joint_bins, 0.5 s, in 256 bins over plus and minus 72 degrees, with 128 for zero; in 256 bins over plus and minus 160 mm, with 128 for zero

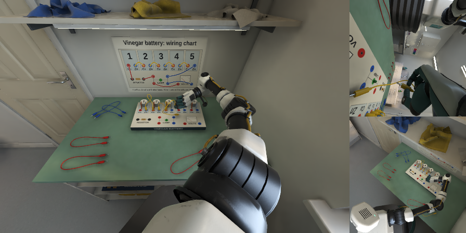R joints 13 69 57 143 -99 -157, 404 -503 1007, 77 47 -43, -43 88 21, 1, tips 18 34 107, 18 56 108, 7 45 62, -10 43 56, -22 42 51. Torso joints 380. Base. Head -50 45. Camera 51 -70 1483, 44 -54 -72, -77 -64 1

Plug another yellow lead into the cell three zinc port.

126 121 138 102 165 148 0 129 134 124 130 123 124 128 128 128 128 128 128 128 128 128 128 128 128 128 128 128
